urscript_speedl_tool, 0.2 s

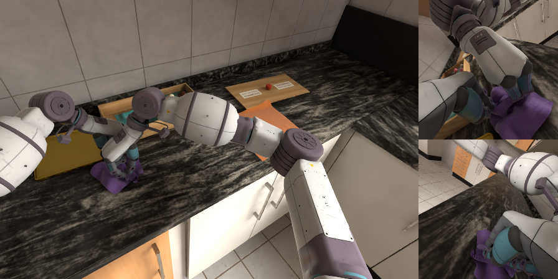R -230 626 475, 0 100 -1, -85 -1 -53, 0, tips 22 49 152, 25 68 153, 9 56 78. L -283 626 555, -1 100 0, -85 0 -53, 0, tips 16 -52 152, 33 -62 155, 9 -55 79. Base. Camera 662, 5 70 72, 100 -7 0

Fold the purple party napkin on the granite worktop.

speedl(in_tool([-0.002, 0.001, 0.008, 0.00, 0.00, 0.00]), a=5) # right
rq_move(255) # right
set_thumb([0.000, 0.000, 0.000]) # right
set_index([0.000, 0.000, 0.000]) # right
set_middle([0.000, 0.000, 0.000]) # right
speedl(in_tool([-0.001, -0.002, 0.011, 0.00, 0.00, 0.00]), a=5) # left
rq_move(254) # left
set_thumb([0.000, 0.000, 0.000]) # left
set_index([0.000, 0.000, 0.000]) # left
set_middle([0.000, 0.000, 0.000]) # left
set_base([0.000, 0.000, 0.00])
